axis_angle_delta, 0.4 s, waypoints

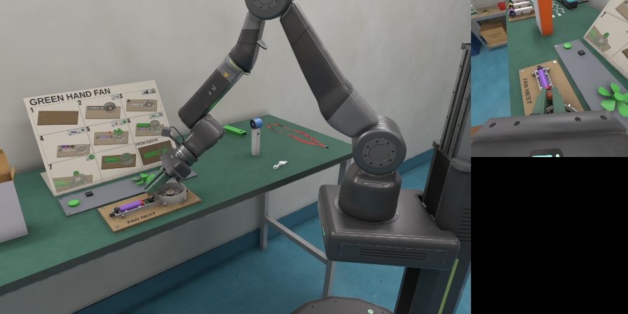R 644 19 855, 68 37 -63, 48 -88 0, 11. Base. Camera 312 841 1335, 11 -91 -41, -99 -12 0

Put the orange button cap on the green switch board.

position: 0.0 0.0 -0.2; gripper: 0.0
base: 0.0 0.0 0.0
